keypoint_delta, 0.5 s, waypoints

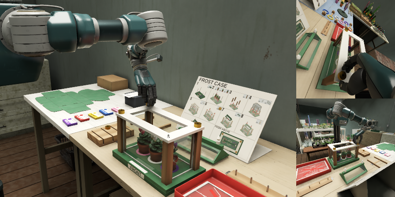R 6 350 1048, 0 100 0, 39 0 -92, 30, tips 14 24 124, 24 68 125, 6 69 125, -10 41 60, -22 40 54. Base. Camera 565, 0 30 95, 100 -1 0

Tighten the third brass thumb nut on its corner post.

R501500500465500456535500544t501500500i500501501m501500501r500499506l501500505 B500500500
